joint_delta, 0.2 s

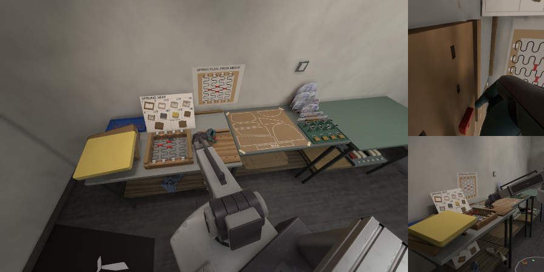R joints 15 65 76 -71 -49 34, 574 -311 835, -33 -72 -61, 91 -41 -1, 31, tips 15 13 122, 15 82 123, 6 36 87, -8 31 78, -18 32 70. Torso joints 706. Base. Camera 20 130 1683, 55 -34 -76, -52 -85 0

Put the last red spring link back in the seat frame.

R498500502501494503499t500500500i500499500m500500500r500500500l500500500 B500500500
